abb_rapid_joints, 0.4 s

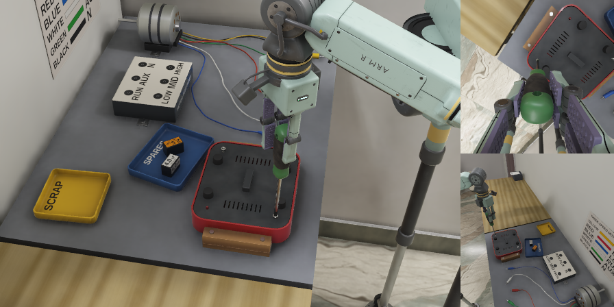R joints -97 111 57 119 54 105 -56, 516 161 223, 0 0 -100, 37 -93 0, 31. Torso joints 586. Base. Camera 659 885 886, -6 -73 -68, -100 8 0
MoveAbsJ [-96.7,111.4,56.8,119.4,54.0,105.2,-55.9], vmax, fine, tool0;
g_MoveTo 30.7;
Set_torso [585.8];
Set_base [0.0,0.0,0.0];

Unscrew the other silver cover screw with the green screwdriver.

MoveAbsJ [-96.8,111.7,57.1,119.5,53.7,104.5,-106.7], vmax, fine, tool0;
g_MoveTo 0.2;
Set_base [-0.1,0.2,0.0];
